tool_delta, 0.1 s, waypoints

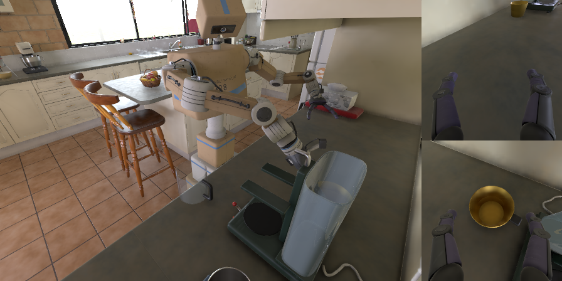R 343 456 454, 65 72 -24, -35 0 -94, 126, tips 0 -74 146, 0 74 147. L 612 488 988, -4 45 -89, -100 4 7, 126, tips 0 75 146, 0 -74 147. Camera 562, -1 54 84, 100 3 0

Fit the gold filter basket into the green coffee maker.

R500500518500501500500t500500500i500500500 L500500500500500500500
